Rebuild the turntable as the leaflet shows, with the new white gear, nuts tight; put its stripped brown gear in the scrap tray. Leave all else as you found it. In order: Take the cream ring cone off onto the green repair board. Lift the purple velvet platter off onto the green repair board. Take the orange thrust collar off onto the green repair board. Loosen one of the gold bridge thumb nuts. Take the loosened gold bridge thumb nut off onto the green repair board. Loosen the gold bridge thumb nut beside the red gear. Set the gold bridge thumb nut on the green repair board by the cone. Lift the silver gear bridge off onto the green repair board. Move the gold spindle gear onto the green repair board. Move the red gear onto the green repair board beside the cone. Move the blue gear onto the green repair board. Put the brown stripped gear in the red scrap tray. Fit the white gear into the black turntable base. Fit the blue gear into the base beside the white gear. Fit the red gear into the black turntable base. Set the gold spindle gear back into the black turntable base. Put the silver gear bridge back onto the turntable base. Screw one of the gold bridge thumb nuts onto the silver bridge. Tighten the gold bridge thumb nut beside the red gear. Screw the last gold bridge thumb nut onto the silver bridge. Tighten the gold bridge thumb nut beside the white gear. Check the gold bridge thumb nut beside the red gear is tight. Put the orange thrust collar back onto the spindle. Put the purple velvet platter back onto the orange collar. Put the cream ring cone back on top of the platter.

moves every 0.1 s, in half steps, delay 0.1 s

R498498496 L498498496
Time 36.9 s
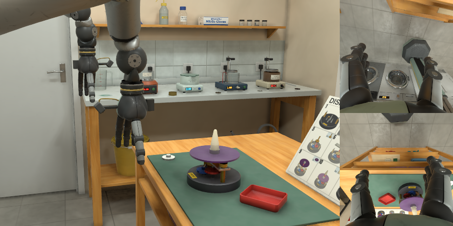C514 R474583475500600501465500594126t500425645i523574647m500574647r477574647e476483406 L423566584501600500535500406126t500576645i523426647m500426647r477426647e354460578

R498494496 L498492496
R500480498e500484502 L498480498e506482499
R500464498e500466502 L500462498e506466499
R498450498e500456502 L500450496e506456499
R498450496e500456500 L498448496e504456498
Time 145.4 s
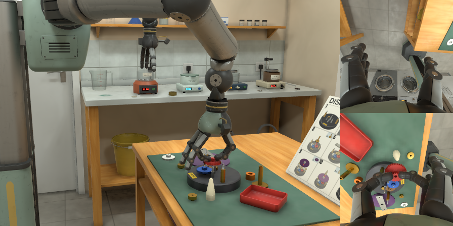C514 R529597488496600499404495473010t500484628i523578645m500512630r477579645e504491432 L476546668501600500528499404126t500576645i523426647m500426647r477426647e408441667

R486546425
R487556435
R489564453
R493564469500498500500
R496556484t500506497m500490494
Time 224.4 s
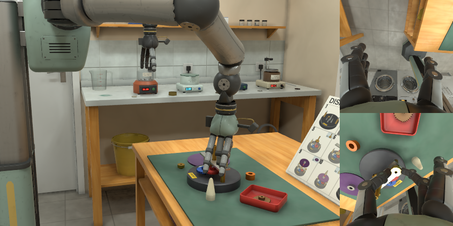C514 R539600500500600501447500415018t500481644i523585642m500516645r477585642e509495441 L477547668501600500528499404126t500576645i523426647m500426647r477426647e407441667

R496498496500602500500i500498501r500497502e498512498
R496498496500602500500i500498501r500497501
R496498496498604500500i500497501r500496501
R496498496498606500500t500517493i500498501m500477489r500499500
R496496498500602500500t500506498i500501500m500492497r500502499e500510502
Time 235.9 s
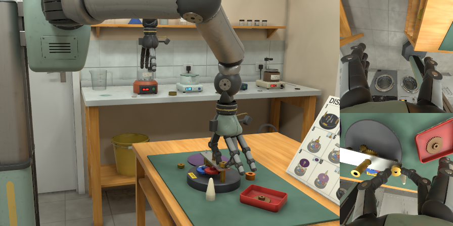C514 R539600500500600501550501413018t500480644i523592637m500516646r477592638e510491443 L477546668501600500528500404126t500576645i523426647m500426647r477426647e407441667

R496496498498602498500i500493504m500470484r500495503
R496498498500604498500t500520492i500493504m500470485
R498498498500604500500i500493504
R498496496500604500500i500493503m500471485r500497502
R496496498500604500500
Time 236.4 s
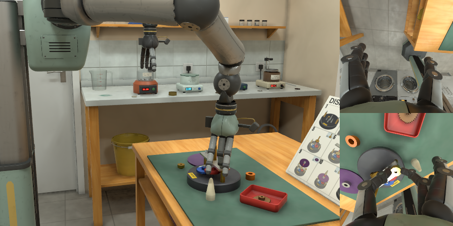C514 R539600500500600500456500410018t500480644i523582643m500516646r477586642e509495441 L477546668501600500528499404126t500576645i523426647m500426647r477426647e408441667

R496498498498604500500e500510502
R496498498498604500500t500519492i500499501m500472486r500500499
R496496498500604500500
R496498498500604500500m500473487r500500499
R496498498498604500500t500510497m500486495r500500501e500510502
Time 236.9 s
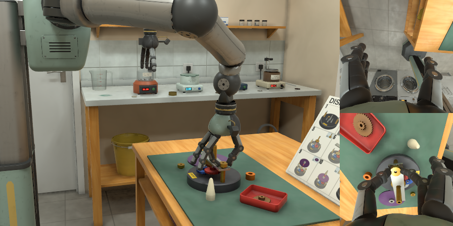C514 R538600500500600501401500487018t500480644i523578645m500516646r477584642e508499440 L477547668501600500528499404126t500576645i523426647m500426647r477426647e408441667

R496496498498604500500t500499500m500499500r500499501
R496496498500580500500i500500499m500501500r500499501
R496498498500536500500
R498498496500482500500t500500499m500500499
R498500498500434500500t500500499i500502499m500501499r500501499
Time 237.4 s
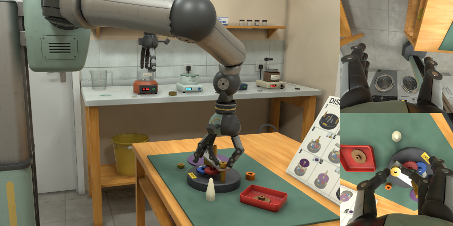C514 R538600500500600500412500548023t500477645i523577645m500518647r477583643e508501439 L477546668501600500528500404126t500576645i523426647m500426647r477426647e407441667

R498500498500406500500t500496500i500504499m500505500r500502499e507486509
R498498498502398500500t500495500i500513493m500507500r500511493
R500498500502398500500t500495501i500514492r500512492
R500498498500396500500t500498500i500516490r500513490
R498498498500396500500t500500501i500513492
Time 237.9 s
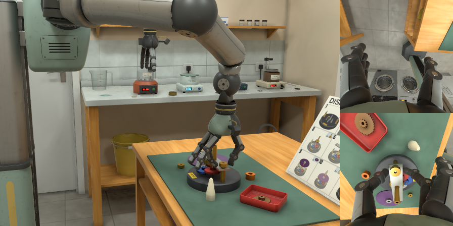C514 R538600500500600500408500462033t500473645i523590638m500524646r477593637e508498440 L477546668501600500528500404126t500576645i523426647m500426647r477426647e408441667

R500498498502398500500t500501500i500509493r500507494e507482509
R500498498502398500500i500505496
R500498498502398500500i500503497m500500501
R498498498500396500500r500502499
R500498500500396500500
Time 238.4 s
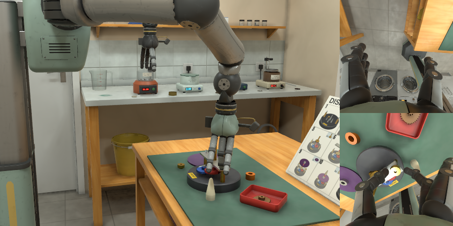C514 R539600500500600500470500405034t500473645i523600631m500525646r477601630e509494441 L477546668501600500528499404126t500576645i523426647m500426647r477426647e407441667

R500500500500398500500e510482515
R498500500502398500500i500503497
R498498500502398500500t500503500i500502498m500496500
R498498498500396500500t500505500m500494500
R498498500500420500500m500494500
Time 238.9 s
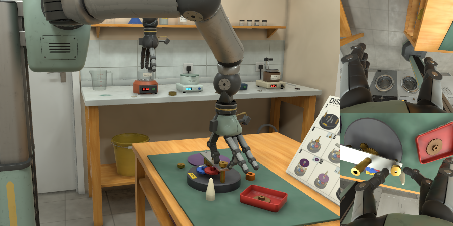C514 R539600500500600500569500428031t500475645i523600631m500523647r477603629e511490443 L477546668501600500528500404126t500576645i523426647m500426647r477426647e408441667

R498498498500462500500t500505500m500494500
R498498498t500505500
Rt500502500m500498499
Rt500508497i500502499m500486494r500498502
R498500498500524500500t500515494i500498501m500475488r500495505
R498500498500564500500t500517492i500495504m500472486r500494505
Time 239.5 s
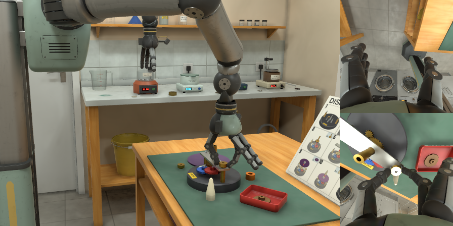C514 R539600500500600500586500449021t500479645i523600632m500518647r477602629e511488444 L477546668501600500528500404126t500576645i523426647m500426647r477426647e408441667

R498498498500592500500t500517493i500494505m500472487r500493505
R498496498500602500500t500518492i500494505m500470485r500494505e500510498
R498496496500606500500t500519492i500493505m500469485r500493505
R498498498500606500500r500493504
R498498498498604498500i500496503m500470485r500494504
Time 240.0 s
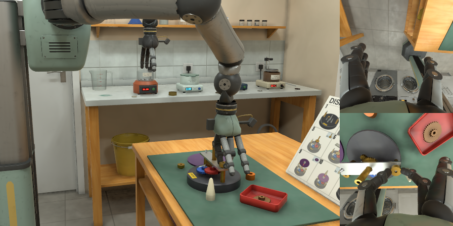C514 R539600500500600501523501403018t500480644i523593638m500516646r477593637e510492442 L477546668501600500528500404126t500576645i523426647m500426647r477426647e408441667

R498496498498602498500i500495503m500471485r500493504
R498496498500604500500t500518492i500496502m500472486r500493504
R498498496500604500500i500499501r500495503
R496496496500606500500t500518493i500498501m500473487r500496502e500508500
R496496498500604500500
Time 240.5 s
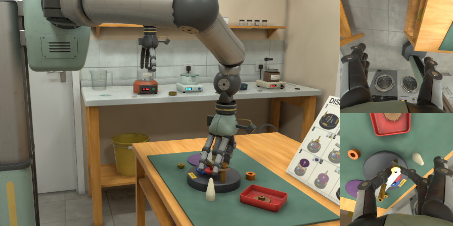C514 R539600500500600500432500427018t500480644i523586641m500516646r477583643e509497440 L477547668501600500528499404126t500576645i523426647m500426647r477426647e408441667

R496498498498604500500i500499501
R496498498498604500500i500498501r500498501
R496496498500602498500t500509497i500499500m500486495r500499500
R496496498500602500500t500501500i500499500m500500501r500501500
R496498498500580500500t500499500m500501500
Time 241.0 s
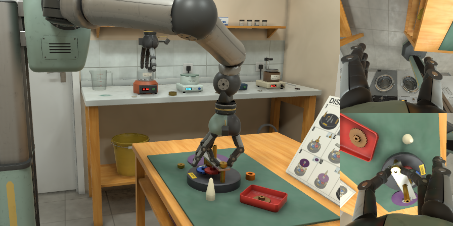C514 R538600500500600501401500517019t500480645i523583643m500516646r477580645e508500439 L477546668501600500528500404126t500576645i523426647m500426647r477426647e407441667

hold
R496498496500482500500t500500499i500501500m500500499e505490506
R498498496500434500500t500500499m500501499
R498498498500406500500t500496500i500501499m500505500r500501499
R498498500500396500500t500494500i500508494m500506500r500509494
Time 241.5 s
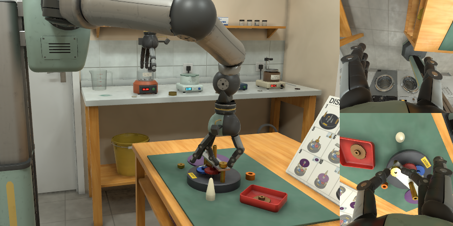C514 R538600500500600500404500529023t500477645i523585642m500518646r477582644e508500439 L477546668501600500528500404126t500576645i523426647m500426647r477426647e407441667

R498498500500396500500i500510494r500511493
R500498498500396500500t500497500i500513491m500503500r500513491e507482509
R500500498502398502500t500501500i500511492r500513491
R500498498502396500500r500510492
R498498498500396500500i500504496r500507495
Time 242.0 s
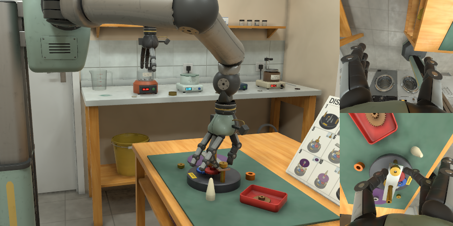C514 R538600500500600500422500437034t500472645i523598633m500524646r477596635e509496440 L477546668501600500528499404126t500576645i523426647m500426647r477426647e407441667

R500498498500398500500i500502498
R500500498502398500500i500502498r500503497
R500498500502396500500i500504496e507482511
R500498500500398500500r500501499
R500498500500398500500
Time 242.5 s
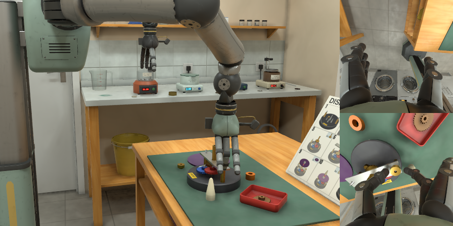C514 R539600500500600500509500400033t500474645i523600631m500524646r477602629e510493441 L477546668501600500528500404126t500576645i523426647m500426647r477426647e408441667

R498500498502398500500t500503500i500502498m500497500
R498498498502396500500t500504500m500495500
R498498498500420500500t500504500
R498498500500462500500t500504500m500495500
Rt500504500i500503497m500495500e503494510
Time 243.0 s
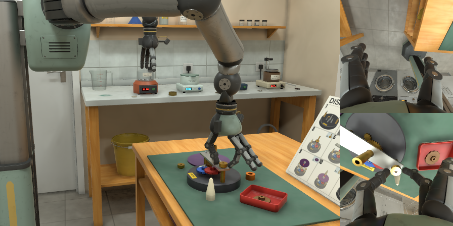C514 R539600500500600500584500446026t500477645i523599632m500520646r477603629e511489443 L477546668501600500528500404126t500576645i523426647m500426647r477426647e408441667

Rt500504500
Rt500504499m500493498r500499501
Rt500512496i500501499m500481492r500495504
R498500498500524500500t500519491i500498502m500470484r500494505
R498498498500568500500t500519492i500495504r500494505
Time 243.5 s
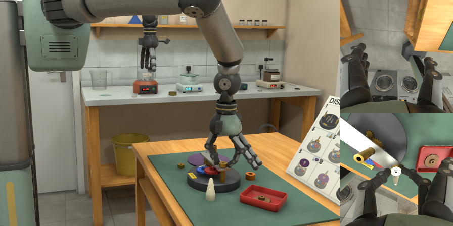C514 R539600500500600500586500449020t500480645i523599633m500518647r477601630e511488444 L477546668501600500528500404126t500576645i523426647m500426647r477426647e408441667

R498498498500598500500t500520492i500494504m500471486r500494505
R498498498500608500500t500520491i500494504m500470485r500494505
R498496496498608500500t500521491i500494504m500469484r500493505
R498498496498608500500i500493504r500493504e500512500
R498498498498610498500
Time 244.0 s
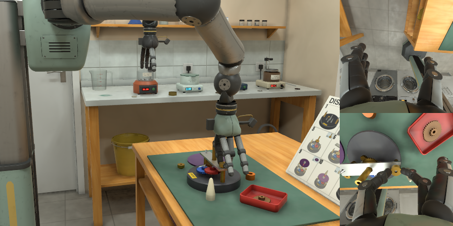C514 R539600500500600501521501402018t500481644i523590639m500516646r477592638e510493442 L477546668501600500528500404126t500576645i523426647m500426647r477426647e408441667

R496496496500610498500t500520491i500495503m500470485r500494503
R498498496500582500500i500495503r500493504
R498498496500540500500
Rr500494503
hold
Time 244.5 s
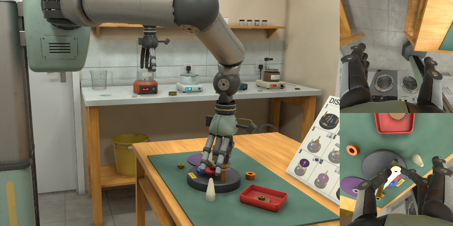C514 R538600500500600501445500416018t500480644i523582644m500516646r477582643e509496441 L476546668501600500528499404126t500576645i523426647m500426647r477426647e407441667

Rt500520492m500472486
R501498494500518500500
R501498494500550500500t500519492m500473487r500499500
R501498494498554500500
R501498492498530500500m500474487
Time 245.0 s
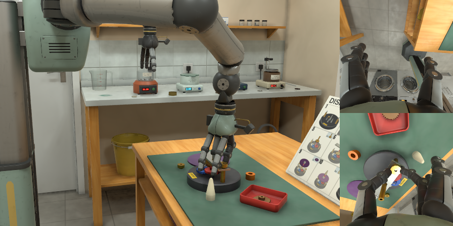C514 R538600501500600501431500427018t500480644i523581644m500516646r477578645e509497440 L477547668501600500528499404126t500576645i523426647m500426647r477426647e408441667

R499498494
Rm500475488
hold
Rt500510497m500487495
R497496494t500499500m500499500
Rm500501500
hold
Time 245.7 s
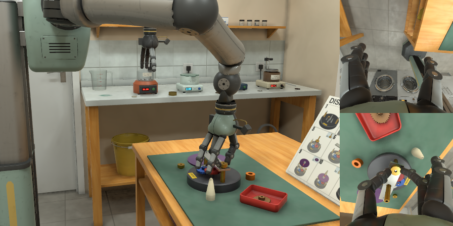C514 R538600500499600500422500437019t500479645i523581644m500516646r477578645e509497440 L477547668501600500528499404126t500576645i523426647m500426647r477426647e407441667

R498490498t500500499m500501499
R498476498m500501500
R496460502500502500500t500496499i500501499m500505500r500502499
R491446509500506500500t500493500i500511493m500509500r500512494e502468502
R483442526500516498500t500494501i500516490m500508501r500517491e509454513
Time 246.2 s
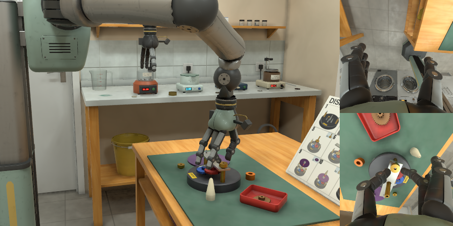C514 R538595500499600500422500438023t500477644i523581644m500518646r477578645e508495439 L477546668501600500528500404126t500576645i523426647m500426647r477426647e408441667

R471446543500528500500i500515490r500514492e515454525
R458458561500538500500i500511491r500513491e520462540
R450472576500546500500i500505496r500509493e524474558
R445490584500552500500m500501500r500507494e528480575
R443506583500554500500e529494577
